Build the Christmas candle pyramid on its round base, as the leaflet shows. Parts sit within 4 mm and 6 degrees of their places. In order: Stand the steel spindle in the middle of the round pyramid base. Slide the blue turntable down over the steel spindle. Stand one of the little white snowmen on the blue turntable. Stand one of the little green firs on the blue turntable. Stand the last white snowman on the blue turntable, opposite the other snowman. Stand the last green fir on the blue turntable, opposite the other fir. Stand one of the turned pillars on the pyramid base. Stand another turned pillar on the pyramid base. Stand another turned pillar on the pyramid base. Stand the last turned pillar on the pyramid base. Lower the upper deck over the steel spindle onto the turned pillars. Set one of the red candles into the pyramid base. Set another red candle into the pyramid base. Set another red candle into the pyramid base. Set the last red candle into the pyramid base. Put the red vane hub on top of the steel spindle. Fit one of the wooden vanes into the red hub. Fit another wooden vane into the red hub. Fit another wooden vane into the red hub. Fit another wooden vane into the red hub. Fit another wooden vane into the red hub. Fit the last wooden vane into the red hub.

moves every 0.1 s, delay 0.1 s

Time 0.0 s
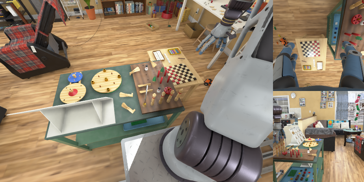C556 R617605401500600499402500478126t518426647i518574647m482574647r482426647e579497327

hold
B500504500
B500515500
B500529500
B501542500
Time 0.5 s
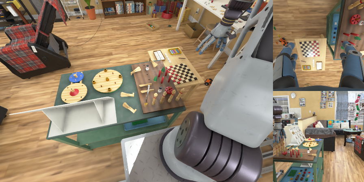C556 R617605401500600499402500478126t518426647i518574647m482574647r482426647e580497328

B501552500
B500558500
B501560500
B501558500
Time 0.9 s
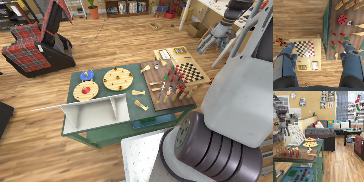C556 R617605401500600499402500478126t518426647i518574647m482574647r482426647e582497328

B500553500
B500544500
B501532500
B501519500
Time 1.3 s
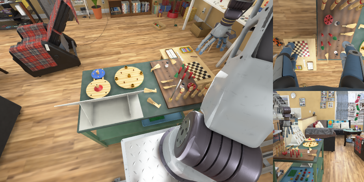C556 R617605401500600499402500478126t518426647i518574647m482574647r482426647e581497328

hold
hold
hold
hold
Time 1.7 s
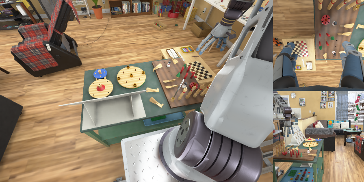C556 R617605401500600499402500478126t518426647i518574647m482574647r482426647e579497327

hold
R498501500500502500500t500501500i500499500m500499500r500501500
R494503500501506500500t500504500i500496500m500496500r500504500
R485506499502513500500t500508500i500492500m500492500r500508500
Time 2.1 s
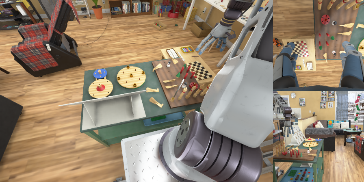C556 R616605401500600500402500480126t518427647i518573647m482573647r482427647e579497327

R475509498504521500500t500510500i500490500m500490500r500510500
R466513498505529500500t500510500i500490500m500490500r500510500
R461516496506535499500t500508500i500490500m500490500r500510500
R458518495506537498500t500506500i500490500m500490500r500510500
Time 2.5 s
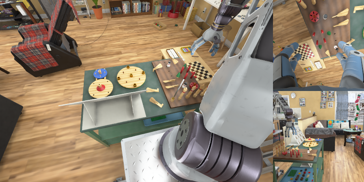C556 R604610400501600506401500516105t518439647i518561647m482561647r482439647e574494326

R458518492506537498500t500505500i500489500m500489500r500511500
R461518489505536498500t500506500i500489500m500489500r500511500
R465517486505535497500t500507500i500489500m500489500r500511500
R468517484504534497500t500508500i500489500m500489500r500511500
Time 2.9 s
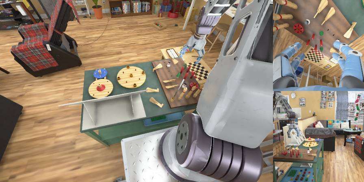C556 R587618396510599511424501565085t518447647i518548647m482548647r482452647e564489325

R470517482503533497500t500508500i500489500m500489500r500511500
R472517481502532496500t500508500i500489500m500489500r500511500
R472517480502531496500t500508500i500489500m500489500r500512500
R473517477502533495500t500508500i500488500m500488500r500512500
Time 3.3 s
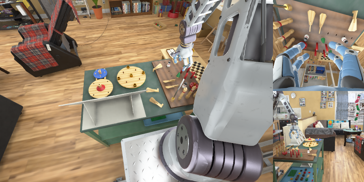C556 R575625388521597507464501593062t518457647i518535647m482535647r482465647e554489326

R474518474501536495500t500509500i500488500m500488500r500512500
R476519470500538495500t500510499i500494499m500494499r500506499
R479519465499539494500t500511500i500495500m500495500r500505500
R481518463498539494500t500511500i500497500m500497500
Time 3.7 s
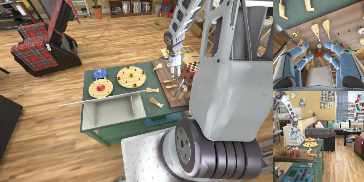C556 R564633376530595494517500599039t518468647i518523647m482523647r482477647e545491330

R484518463497538495500t500501500i500496499m500496499r500504499
R487516468498533496500t500505498i500490497m500490497r500510497
R490513474498527497500t500503500i500500499m500500499r500500499
R494508482498518498500t500503500i500498500m500498500r500502500
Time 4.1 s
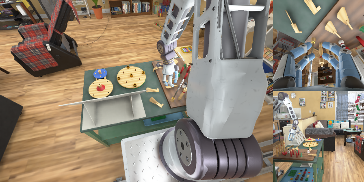C556 R557640360530592475564500577025t518476646i518517645m482517645r482484645e541496335

R497504491499509499500t500506498i500494498m500494498r500506498
R499501497499503500500t500501500i500503501m500503501r500497501
R499500499
R500500500500500500500
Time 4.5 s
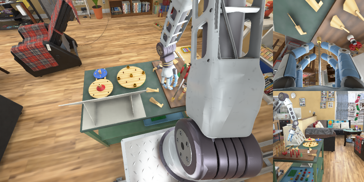C556 R556642356528591470573500568020t518480646i518516645m482516645r482484645e540498337

hold
hold
hold
R504501497
R508502494
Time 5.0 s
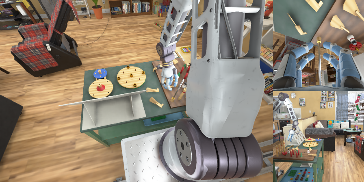C556 R556642356528591470573500568026t518479646i518520646m482520646r482480646e540498337

R511504490
R513505488t500501500i500499500m500499500r500501500
R512504489t500504500i500496500m500496500r500504500
R508502493
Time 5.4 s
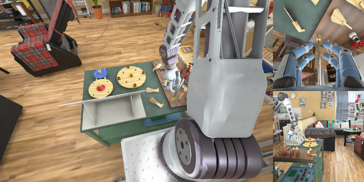C556 R561643352528591470573500568026t518479646i518520646m482520646r482480646e544498337

R504501496t500504500i500496500m500496500r500504500
Rt500504500i500496500m500496500r500504500
Rt500503500i500495499m500495499r500505499
Rt500500501i500499500m500499500r500501500
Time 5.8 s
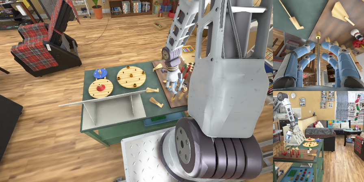C556 R563644350528591470573500568016t518484646i518516646m482516646r482484646e545498337

Rt500502500i500498500m500498500r500503500
Rt500505500i500497501m500497501r500504501
hold
Rt500505500i500495500m500495500r500505500
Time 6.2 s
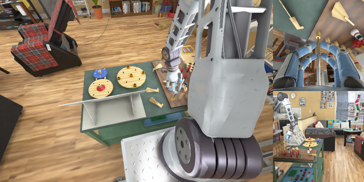C556 R563644350528591470573500568008t518488647i518512647m482512647r482489647e545498337

Rt500505500i500494500m500494500r500506500
Rt500505500i500494500m500499500r500501500
Rt500501500i500499500m500497499r500503499
R500500500t500503498i500495497m500492496r500509496
Rt500507496i500489494m500485493r500515493
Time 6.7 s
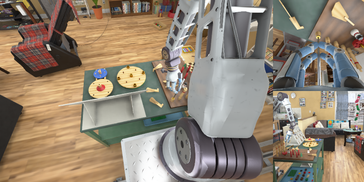C556 R563644350528591470573500568000t518493647i518507647m482511648r482490648e545497337

Rt500510495i500485492m500481491r500519491
Rt500503498i500495497m500491496r500509496
Rt500501500i500498499m500494498r500506498
Rt500500499r500506497
Ri500498499
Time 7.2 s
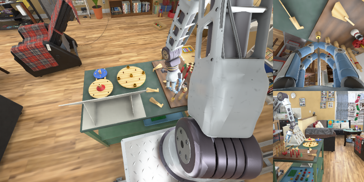C556 R563644350528591470573500568000t518493646i518506646m482510647r482491647e545498337

Rt500501499r500507497
R501500500
hold
Rt500502500i500497499
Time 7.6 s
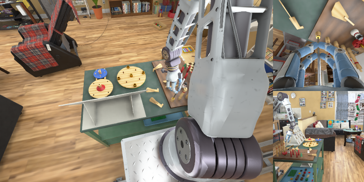C556 R563644350528591470573500568000t518493646i518506646m482510647r482490647e545497337

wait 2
R500498500t500502499
R500497500
R500493500
R499488500
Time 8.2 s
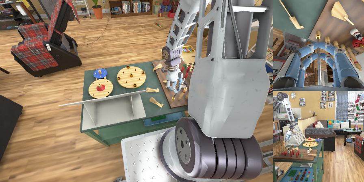C556 R563643350528591470573500568000t518493646i518506646m482510647r482490647e545497336

R499482500
R497477503500502500500
R491473508500508500500
R484470514500514500500
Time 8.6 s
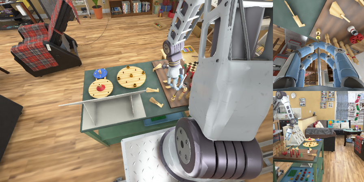C556 R562634351527591470575500566000t518493646i518506646m482511647r482490647e545492331

R476468522499521500500
R468468528499527500500
R461473533500531500500
R458479535500533501500
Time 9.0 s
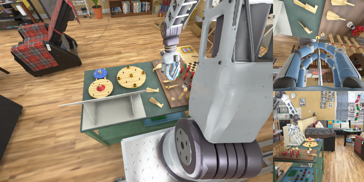C556 R552622359518591463591500542000t518493646i518506646m482511647r482491647e542488327

R457487537500534501500
R456494538500534500500
R456501538500533500500
R456505537500533501500
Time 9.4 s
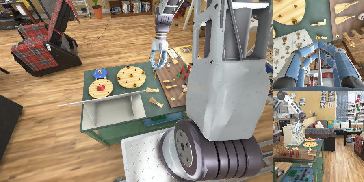C556 R530616377495591460599499486000t518493646i518506646m482511647r482490647e539493332

R458509536500534501500
R460513534500534501500
R463516531501534500500
R466517528501533500500
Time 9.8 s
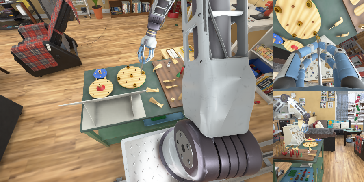C556 R511620393476591467580499440000t518493646i518506646m482511647r482490647e535502340

R471518524501529500500
R476519521500524500500
R481518517500516501500
R485516514501508501500
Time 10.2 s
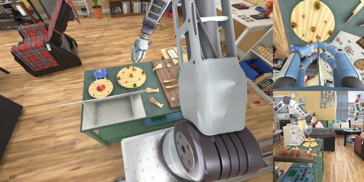C556 R498627403465591478551499414000t518493646i518506646m482511647r482491647e531508345

R488513509501503500500
R492510506
R496507504
R498505502
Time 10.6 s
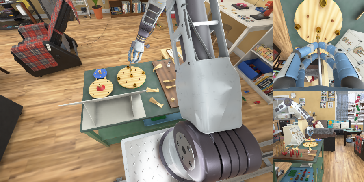C556 R493633407464591481547499412000t518493646i518506646m482511647r482491647e528513348

hold
R500501500
hold
hold
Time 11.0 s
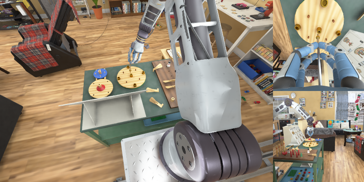C556 R493634407464591481547500412000t518493646i518506646m482511647r482491647e528515349

hold
R501500500
R501502499
R502504498
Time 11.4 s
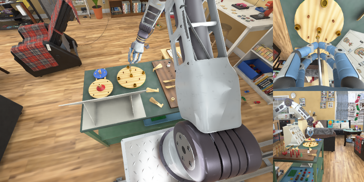C556 R493634407464591481547500412000t518493646i518506646m482511647r482491647e528515349

R503506497
R504507497
R503507498
R501507499
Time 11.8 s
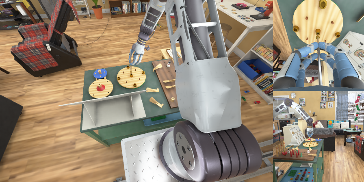C556 R495637406464591481547500412000t518493646i518506646m482511647r482491647e529515349

R500506499
R500504500
hold
R500503500
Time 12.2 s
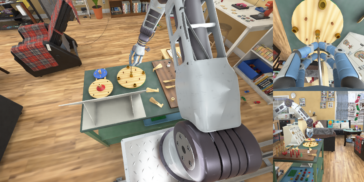C556 R495638406464591481547500412000t518493646i518506646m482511647r482491647e529516350

hold
hold
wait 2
R500498500
R500496500
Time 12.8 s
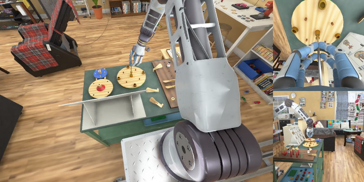C556 R495639406464591481547500412000t518493646i518506646m482511647r482491647e529517350

R499494500m500493497
R499494500
R500496500
hold
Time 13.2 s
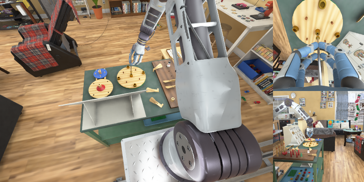C556 R495637406464591481547500412000t518493646i518506646m482511647r482491647e529515349

hold
hold
hold
R499501500
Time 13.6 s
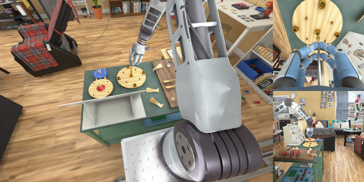C556 R495636406464591481547500412000t518493646i518506646m482511647r482491647e529515349

R498503501
R498505501
R499507501
R500506500
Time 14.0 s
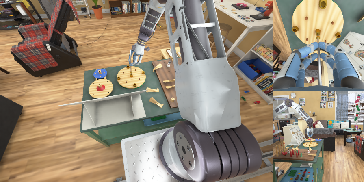C556 R494638406464591481547500412000t518493646i518506646m482511647r482491647e528516350

R500503500
R500501500
hold
hold
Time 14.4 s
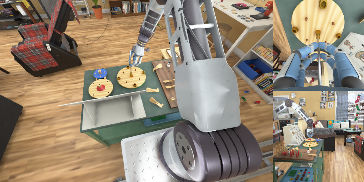C556 R494640406464591481547500412000t518493646i518506646m482511647r482491647e528517350

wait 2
R500502500
R501504500
R501507501
R500509501
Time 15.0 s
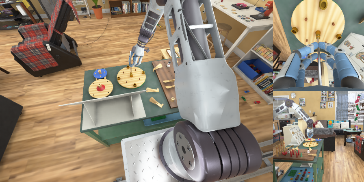C556 R494641407464591481547500412000t518493646i518506646m482511647r482491647e528518351

R500508500
R500505500
Rt500499500i500500499m500496498r500503498
Rt500493500i500506500m500502499r500497499
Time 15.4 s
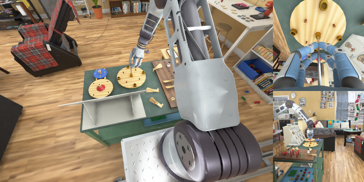C556 R494644407464591481547500412000t518493646i518506646m482511647r482491647e528520352

Rt500490501i500510501m500506500r500493500
Ri500510501m500507500r500492500
hold
Rr500497500
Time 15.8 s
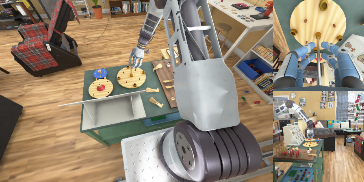C556 R494644407464591481547500412016t518484647i518516646m482516647r482484647e528520352

Rm500501500
hold
hold
R502500501
R505499502t500498500i500501500m500501500r500499500
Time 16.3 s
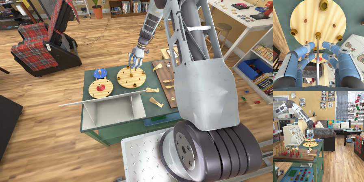C556 R494644407464591481547500412018t518483647i518517646m482518647r482482647e528520352

R511496505t500495500i500505500m500504500r500496500
R515492508501498502500t500492500i500508500m500508500r500492500
R517488509505493505500t500493500i500508500
R516484508508487508500m500505500r500495500
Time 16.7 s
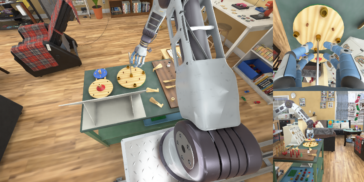C556 R499641409463591481549502413030t518477647i518523646m482523647r482477647e531520352

R510479504513480513500
R505476502518475516500
R502473500522472517500
R501473499525472517500
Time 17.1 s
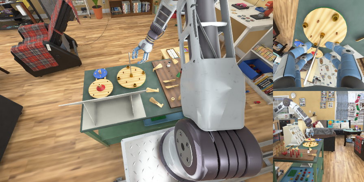C556 R503633411452587486568527431036t518474647i518527646m482526647r482474647e538515350

R501472499527473515500
R500472499530474514500
R500472498532475512500
R500472498533476510500
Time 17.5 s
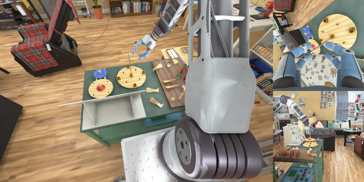C556 R502619411434575499575565488037t518474647i518527646m482526647r482474647e543507345

R497474497535478507500
R494478496536480505500
R489482493537481502500
R484487492538483500500
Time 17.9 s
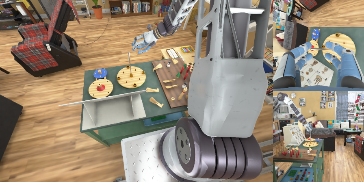C556 R500608410426565514563562546037t518474647i518527646m482526647r482474647e546499338

R480488490538484497500
R480490490537486495500
R483491491532488494500
R487493493526491494500
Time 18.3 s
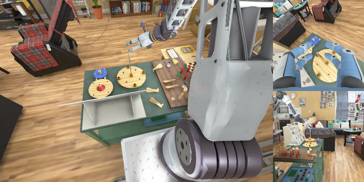C556 R493603407424558529552528581037t518474647i518527646m482526647r482474647e542492331

R492494495517495496500
R496497497509497498500
R498499500504499499500
hold
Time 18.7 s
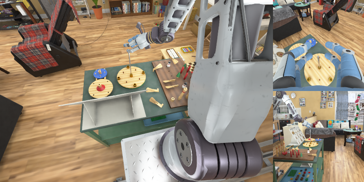C556 R489601405424553537545501589037t518474647i518527646m482526647r482474647e540489328

hold
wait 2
R497501500
R492503501
R482507503
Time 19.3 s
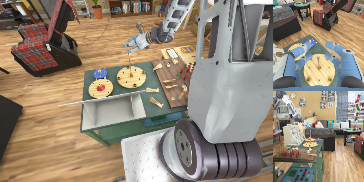C556 R489601405424553538545500589037t518474647i518527646m482526647r482474647e539489328

R470512505
R458515507500501500500
R449514508500502500500
R443512508500502500500
